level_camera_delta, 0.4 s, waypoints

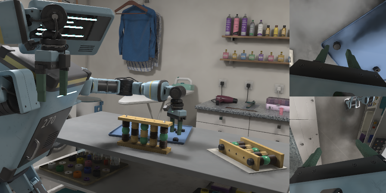R -251 145 900, 0 100 0, 22 0 97, 110. L 182 440 1672, 0 100 -1, -49 1 87, 54. Base. Camera 1338, 1 15 99, 100 -4 0

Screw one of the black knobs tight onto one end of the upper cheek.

R500500500 L500502500500500500488 B500500500
